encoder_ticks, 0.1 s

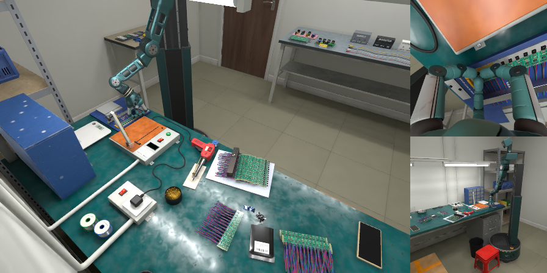R joints 65 20 46 23 -100 37, 244 -262 767, -3 4 -100, -25 -97 -3, 8, tips 0 -13 136, 10 6 137, -11 6 136. Torso joints 810. Base. Camera 1396 -67 1560, -74 14 -66, 19 98 0
2793,2273,2570,2315,905,2466,8,0,-13,136,10,6,137,-11,6,136,810,0,0,2048

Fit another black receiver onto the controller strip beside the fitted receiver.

2793,2271,2574,2315,903,2466,8,0,-13,136,10,6,136,-11,6,136,810,0,0,2048
